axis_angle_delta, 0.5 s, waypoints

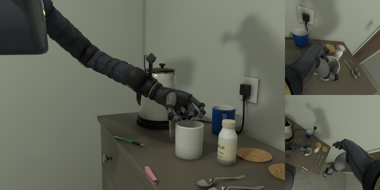R 385 -215 1461, 0 0 -100, 100 0 0, 96, tips 15 -12 123, 21 106 124, 4 106 125, -13 107 122, -28 104 102. L 500 -124 1061, 0 -82 -57, -100 0 0, 36, tips 15 -12 111, 15 -82 112, 6 -44 73, -10 -42 62, -21 -41 57. Camera 107 -774 1277, 35 92 -19, 93 -35 0

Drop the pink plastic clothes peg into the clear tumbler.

left position: -0.4 0.2 0.8; rotation: 0.97 0.02 -0.22 3.7; gripper: 3.6; thumb: -0.1 0.0 0.0; index: 0.0 0.0 0.0; middle: 0.0 0.0 0.1; ring: -0.1 0.1 0.3; little: 0.0 0.1 0.1
